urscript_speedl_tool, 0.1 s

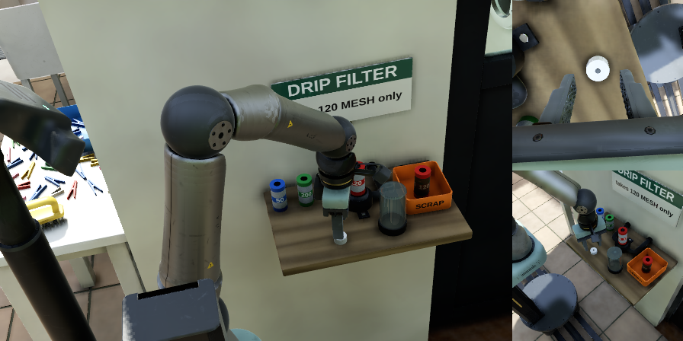R 58 903 904, 0 100 0, -19 0 -98, 45. Camera 952, -8 63 77, 99 13 0

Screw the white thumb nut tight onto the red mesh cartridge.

speedl(in_tool([-0.001, 0.000, 0.034, 0.00, 0.00, 0.00]), a=5)
rq_move(150)
